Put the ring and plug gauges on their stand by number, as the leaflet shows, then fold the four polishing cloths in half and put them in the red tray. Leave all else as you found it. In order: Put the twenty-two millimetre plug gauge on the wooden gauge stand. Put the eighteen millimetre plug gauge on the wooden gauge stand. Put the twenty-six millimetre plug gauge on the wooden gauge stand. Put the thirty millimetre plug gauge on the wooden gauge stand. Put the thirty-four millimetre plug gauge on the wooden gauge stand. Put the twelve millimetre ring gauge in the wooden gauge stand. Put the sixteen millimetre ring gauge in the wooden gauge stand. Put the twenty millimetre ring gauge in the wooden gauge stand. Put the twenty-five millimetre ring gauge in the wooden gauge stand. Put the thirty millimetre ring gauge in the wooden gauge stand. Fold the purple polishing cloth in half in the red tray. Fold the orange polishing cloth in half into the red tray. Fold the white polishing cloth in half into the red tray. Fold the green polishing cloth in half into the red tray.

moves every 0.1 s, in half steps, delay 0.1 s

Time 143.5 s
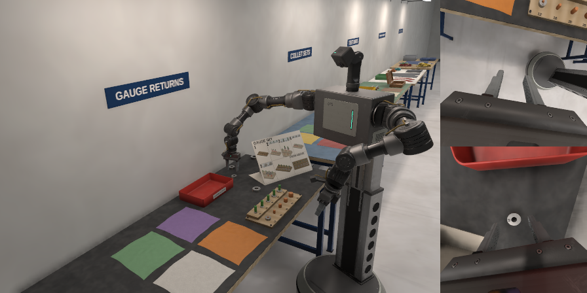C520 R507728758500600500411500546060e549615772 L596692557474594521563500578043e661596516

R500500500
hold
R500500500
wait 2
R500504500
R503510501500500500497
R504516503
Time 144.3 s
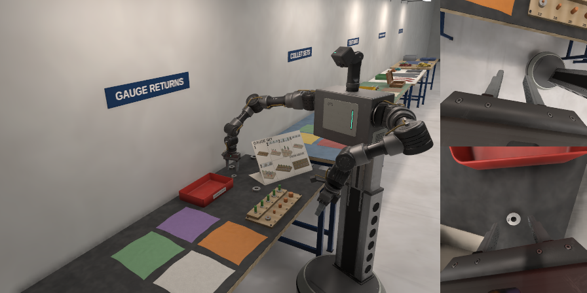C520 R507728758500600500411500546060e549616771 L596692557474594521563500578043e661596516

R504522504500500500497
R504530504
R504536504
R504536504
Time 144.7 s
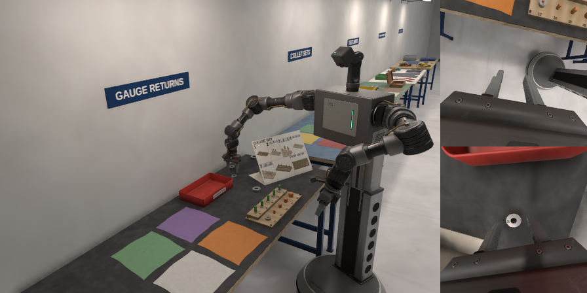C520 R507733759500600500411500546056e549618770 L596692557474594521563500578043e661596516

R504534504501500502497
R504528504
R503522505
R502514504
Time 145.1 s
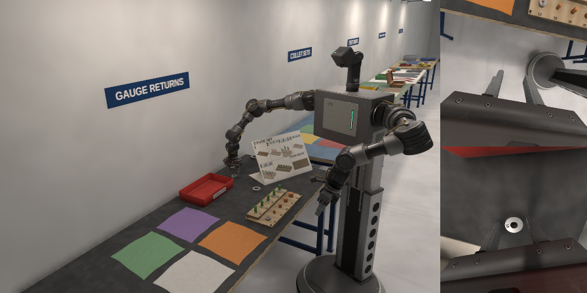C520 R508740760500600500411500546053e549623768 L596692557474594521563500578043e661596516

R503510501
hold
R499502498
hold
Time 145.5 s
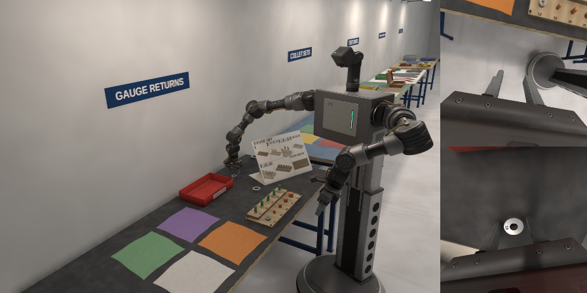C520 R509742760500600500411500546053e549624767 L596692557474594521563500578043e661596516

hold
hold
R501500502500500500492
hold
R500498500500500500492
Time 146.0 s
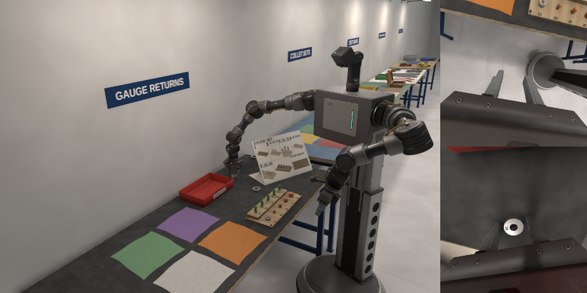C520 R508742760500600500411499546047e549625767 L596692557474594521563500578043e661596516

hold
R500500500500500500492
hold
hold
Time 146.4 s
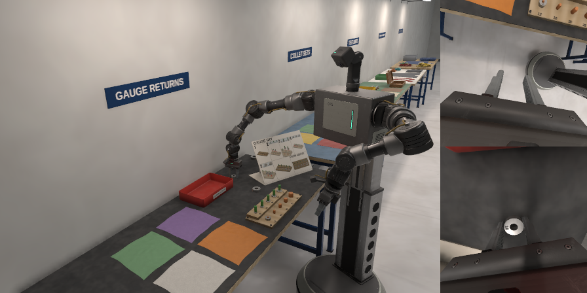C520 R508742760500600500411500546037e549624767 L596692557474594521563500578043e661596516

hold
R500500500500500500492
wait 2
R499490498
R499476498
R497456495
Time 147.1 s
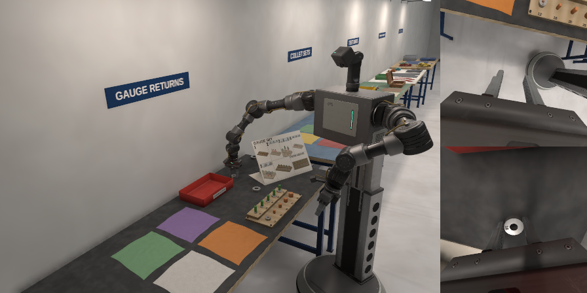C520 R508741760500600500411500546037e549624768 L596692557474594521563500578043e661596516

R496440491e502458517
R490430476
R487432460499498498500
R482444437499494498500
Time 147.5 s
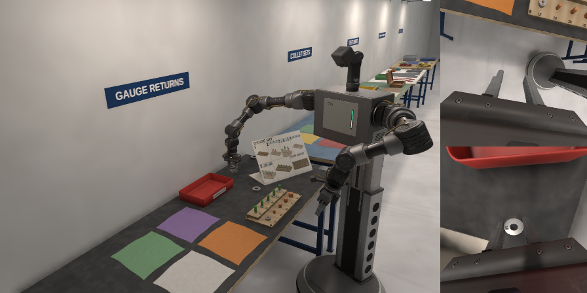C520 R507729757499600500411499546037e549616771 L596692557474594521563500578043e661595516

R478454419500492500500
R481462411502492499500
R489466414502492499500
R497472412500490500500
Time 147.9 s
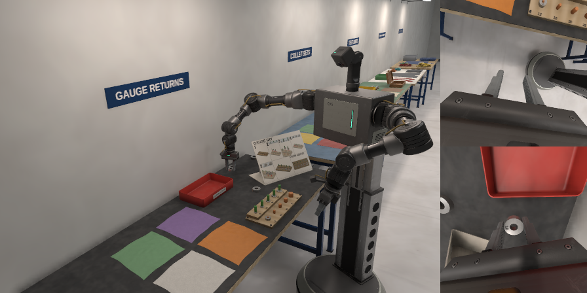C520 R503719740500600500409500541037e545612766 L596692557474594521563500578043e661596516

R510478412500488500500e479488461
R524486414500486500500e479488461
R536492415499484498500
R542498414499482498500
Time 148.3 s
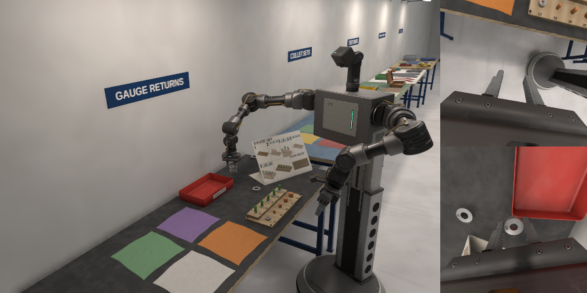C520 R507715720500600500405500531037e540610756 L596692557474594521563500578043e661596516

R546500413500482500500
R547500414500482500500
R547500414499482498500
R547500414499482498500e482504442
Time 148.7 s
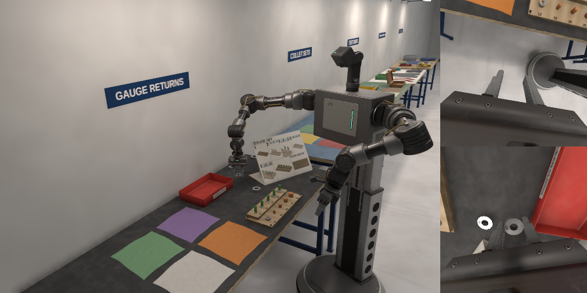C520 R515715704500600500402500520037e537611750 L596692557474594521563500578043e661596516

R549500413500484500500e482500437
R547500414498484501500e484500436
R549502413500482500500
R547498414500482500500
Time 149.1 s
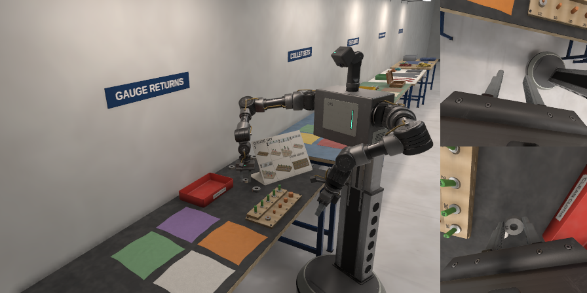C520 R525716686500600500400500508037e534611737 L596692557474594521563500578043e661596516

R548500416500482500500
R549500415500484500500
R549500413500484500500
R549500413500482500500e502506414
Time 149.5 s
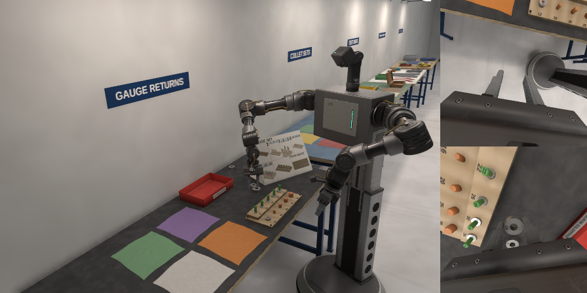C520 R535716668500600500400500495037e532614721 L596692557474594521563500578043e661595516

R547500414500482500500e507504410
R547500414500482500500e511504410
R548504416499484498500e516508414
R549510424498490501500
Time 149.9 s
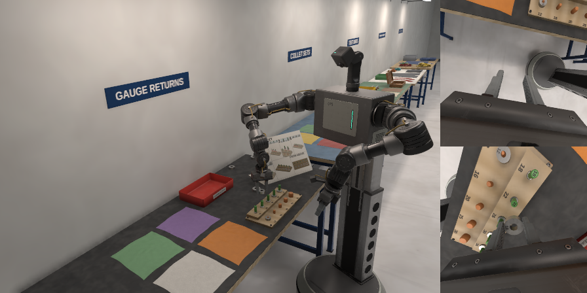C520 R545716650500600500402500482037e533615702 L596692557474594521563500578043e661596516

R550516430498494501500
R545518442
R536516455
R526512471
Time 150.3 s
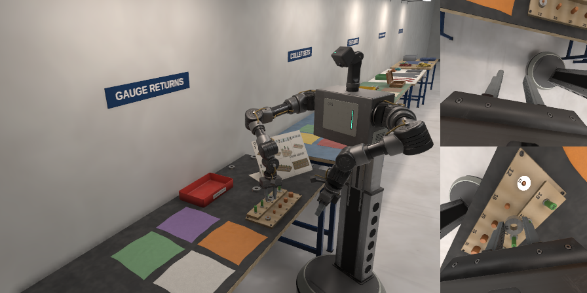C520 R555720636500600500402500478037e538619687 L596692557474594521563500578043e661596516

R518510482
R509504491
hold
hold
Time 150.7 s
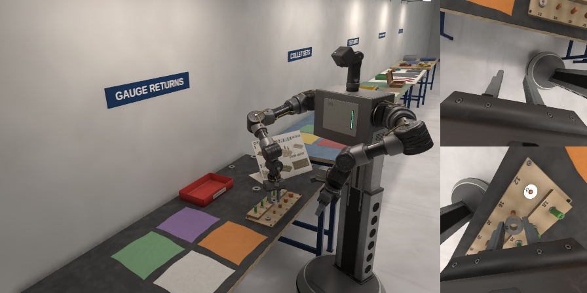C520 R558721632500600500402500478037e540621682 L596692557474594521563500578043e661596516

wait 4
R501510502
R501522502
R503532501
R503536501
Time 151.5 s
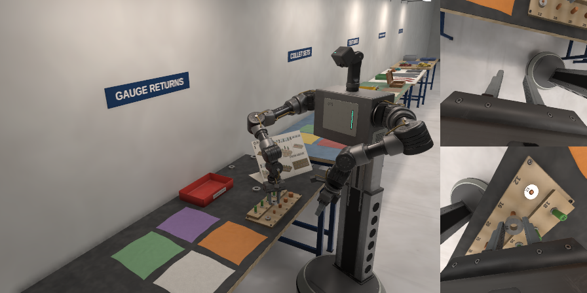C520 R558725633500600500402500478037e541624682 L596692557474594521563500578043e661596516

R503534501
R501528502e507514492
R500522500
R500516500
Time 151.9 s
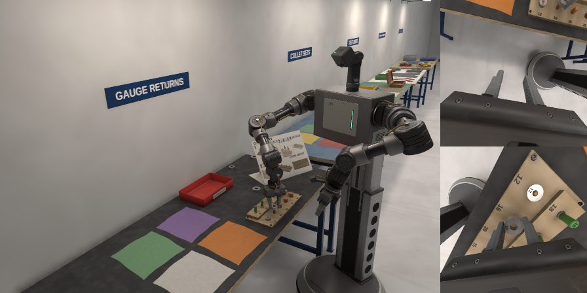C520 R558731633500600500402500478037e542628681 L596692557474594521563500578043e661595516

R500510500
R500508500
R500508500
R503506501
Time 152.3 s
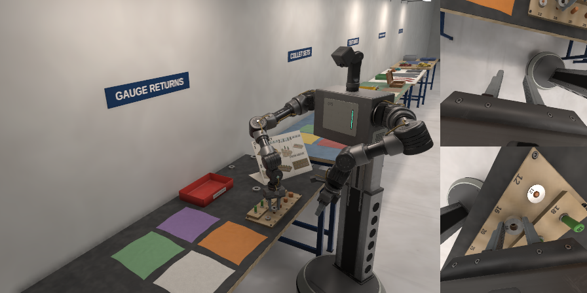C520 R558734633500600500402500478037e543629681 L596692557474594521563500578043e661595516

R503506501
R500506500
hold
hold
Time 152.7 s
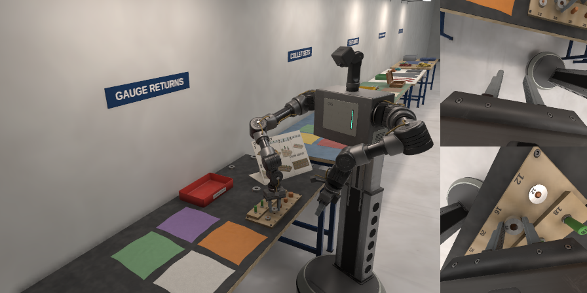C520 R558735633500600500402500478037e544630680 L596692557474594521563500578043e661595516

hold
R500504500
R500510500
R501512502
R501512502
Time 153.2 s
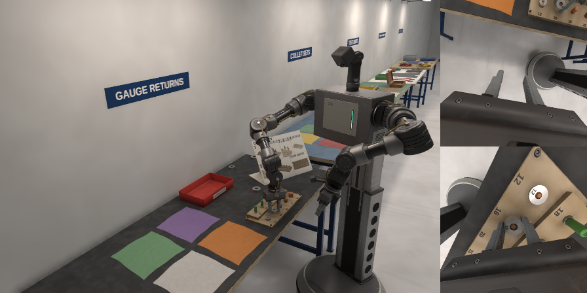C520 R558737633500600500402500478037e544631680 L596692557474594521563500578043e661595516

R500510500
R500506500
R500502500
hold
hold
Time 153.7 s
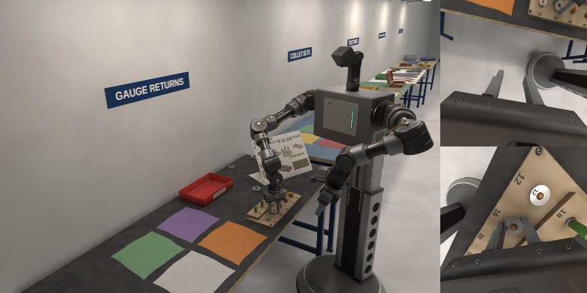C520 R558738633500600500402500478037e544633680 L596692557474594521563500578043e661595516

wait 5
R500502500500500500513
hold
hold
hold
hold
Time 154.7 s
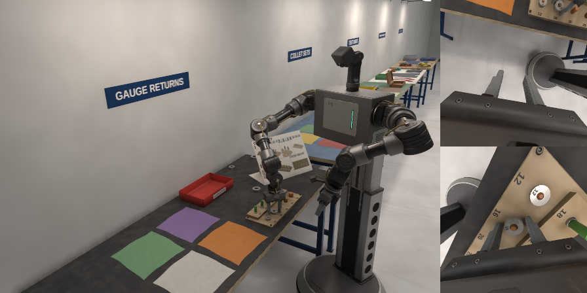C520 R558739633500600500402500478050e545633680 L596692557474594521563500578043e661596516

hold
R500490500
R501476502
R499456503
R497442504500502500500
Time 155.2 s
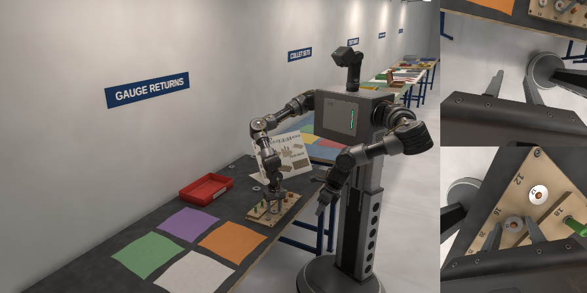C520 R558735633500600500402500478050e544631680 L596692557474594522563500578043e661595516

R489434514500506500500
R481438534502512499500e473450536
R469450555502520499500
R459462571500524500500
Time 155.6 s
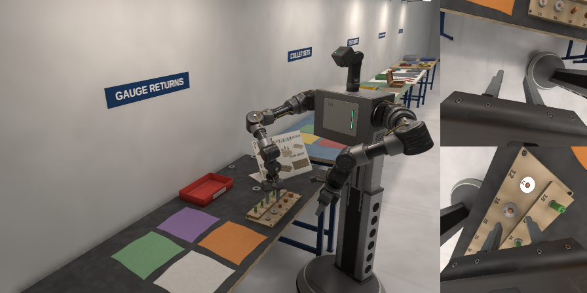C520 R555722637500600500401500484050e539623685 L596692557474594522563500578043e661596516

R452468579500528500500
R452472579500528500500
R452476579500528500500
R451480578500528500503e488476584
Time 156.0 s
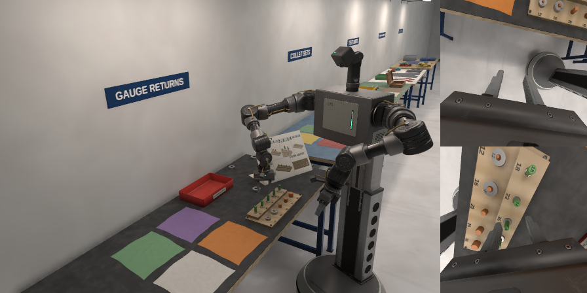C520 R546716654500600499400500504050e534617703 L596692557474594522563500578043e661596516

R450484579500530500500
R447488578498532501500
R445494579496532502500
R443498579497532504500
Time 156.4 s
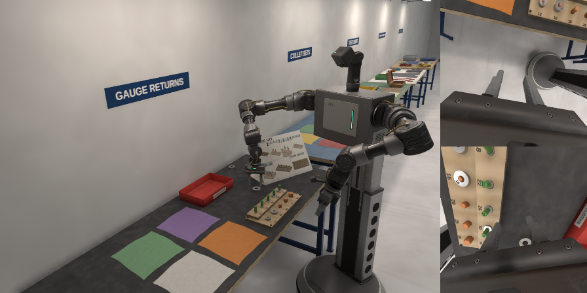C520 R533713672499600498404499529053e532613726 L596692557474594522563500578043e661596516

R443500579497532504500
R445500579497532504504e514490578
R443500579497532504500e516488573
R442500578497530504506
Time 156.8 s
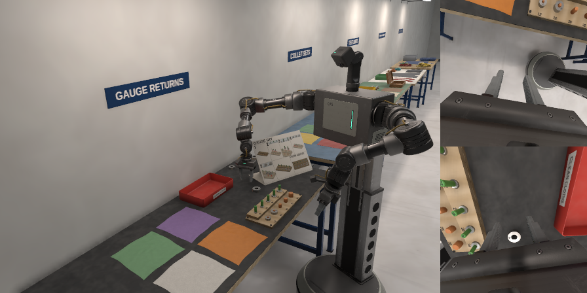C520 R523713687496600497412498548057e534612738 L596692557474594522563500578043e661596516

R442500578496530502500
R443500579496532502500
R443500579496532504500
R445500579496532504503
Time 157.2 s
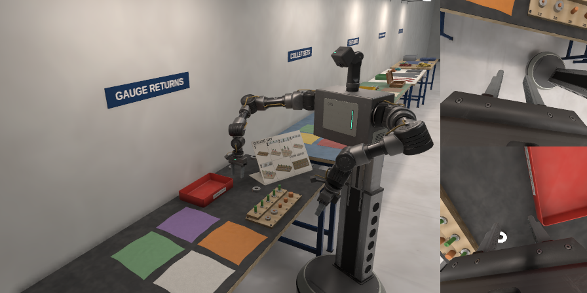C520 R511713703494600495426498567059e538612751 L596692557474594522563500578043e661596516

R443498579497532504500e516496537
R443500579497532504500e512494528
R444500577497532504500
R450500579497532504503
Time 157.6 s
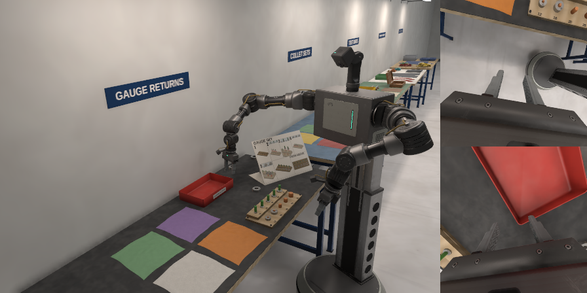C520 R499713720490599495443499582062e542611760 L596692557474594521563500578043e661596516

R459500583497532504500
R468502585496530504500
R481504588496530506500
R491506589498530510500
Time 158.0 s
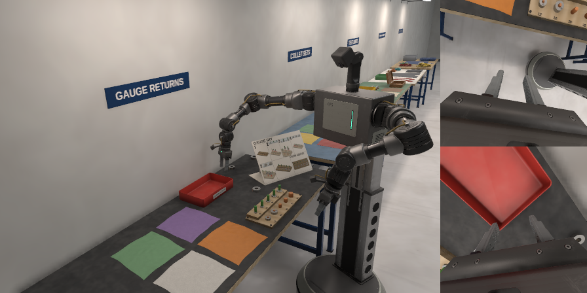C520 R491713737487599494463500593065e545612766 L596692557474594522563500578043e661596516

R503506592499528512500
R513506594499528512500
R518506594499528512500
R518508594499530512500
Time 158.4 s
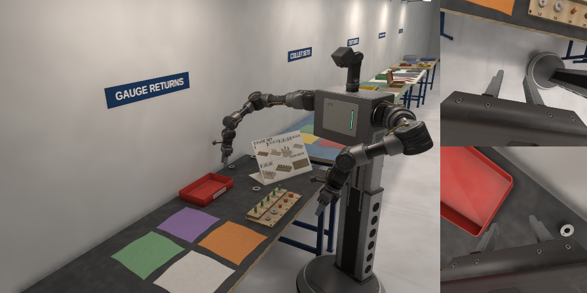C520 R492715759477597498486499599065e556612780 L596692557474594522563500578043e661596516

R519512593496530511500
R524518589496528511500
R530524588500524509500
R534530582502520508500
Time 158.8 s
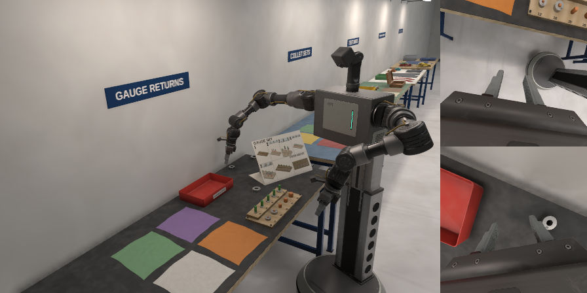C520 R496718776471596501504500600065e562612787 L596692557474594522563500578043e661596516

R536534576500516509500
R536536569500516509500
R534532559502514508500
R526524547501510506500
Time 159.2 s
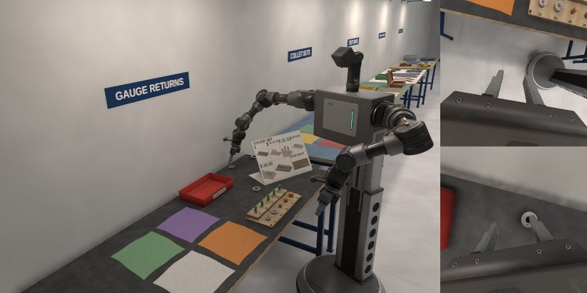C520 R504725791466594506517500599065e568612792 L596692557474594521563500578043e661596516

R520518535502506504500
R512512521501504502500
R506506508
hold
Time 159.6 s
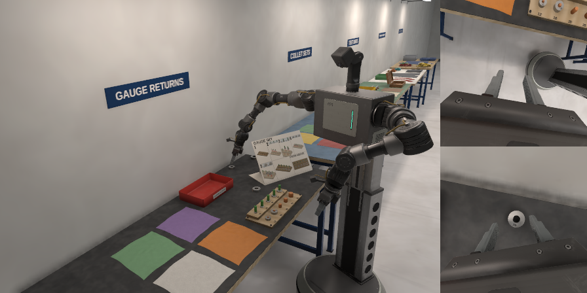C520 R507728798464593508521500598065e570613793 L596692557474594521563500578043e661596516

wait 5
R500506500
R498512501500502500497e488504490
R497522504
R493528504
